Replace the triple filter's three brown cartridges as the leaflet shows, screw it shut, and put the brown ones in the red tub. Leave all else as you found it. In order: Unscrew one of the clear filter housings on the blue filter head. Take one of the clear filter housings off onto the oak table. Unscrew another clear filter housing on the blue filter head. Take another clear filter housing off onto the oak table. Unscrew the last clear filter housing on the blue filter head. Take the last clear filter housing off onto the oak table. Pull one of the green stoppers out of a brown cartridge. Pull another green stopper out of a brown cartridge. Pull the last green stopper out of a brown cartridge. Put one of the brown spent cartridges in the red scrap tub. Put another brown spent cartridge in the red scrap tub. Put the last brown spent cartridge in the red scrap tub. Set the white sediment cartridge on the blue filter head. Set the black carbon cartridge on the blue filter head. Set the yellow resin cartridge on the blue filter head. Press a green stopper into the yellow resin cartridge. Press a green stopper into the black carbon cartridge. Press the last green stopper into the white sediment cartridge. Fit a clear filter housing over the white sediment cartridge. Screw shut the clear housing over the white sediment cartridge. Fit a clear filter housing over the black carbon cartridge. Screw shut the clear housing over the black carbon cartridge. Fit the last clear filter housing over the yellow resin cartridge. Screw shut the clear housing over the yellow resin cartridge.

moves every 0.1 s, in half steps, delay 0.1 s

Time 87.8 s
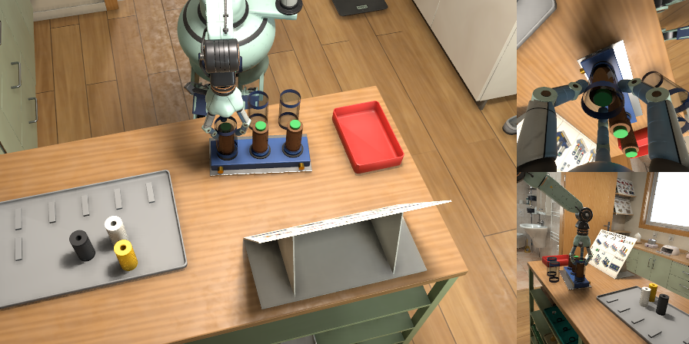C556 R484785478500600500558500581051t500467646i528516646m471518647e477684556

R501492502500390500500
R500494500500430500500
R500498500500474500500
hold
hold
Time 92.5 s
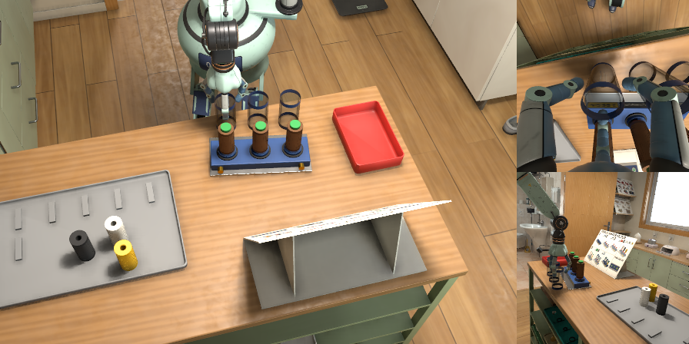C556 R482797509500600500590500456064t500460646i535520647m465520647e476675572

R500464500
R501434497
R501406491
R502394474
R505412446
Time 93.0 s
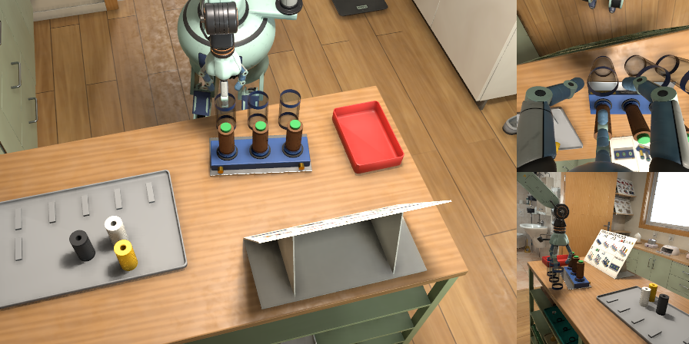C556 R482777506500600500590500456064t500460646i535520647m465520647e475672581

R506446418
R508486394
R507518390
R506538413
R505538446
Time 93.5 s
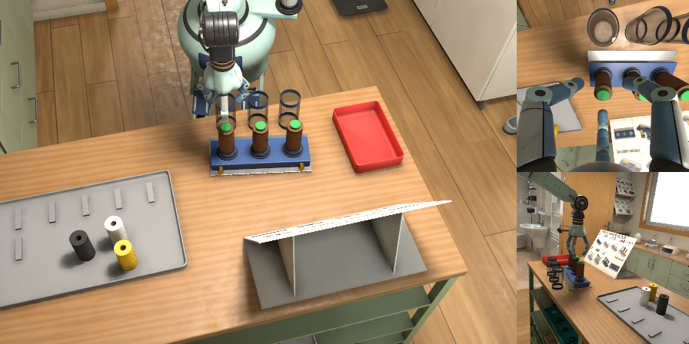C556 R484774482500600501590501456064t500460646i535520647m465520647e477680562

R502524474
hold
R500502500
hold
Rt500507500i494496500m507496500
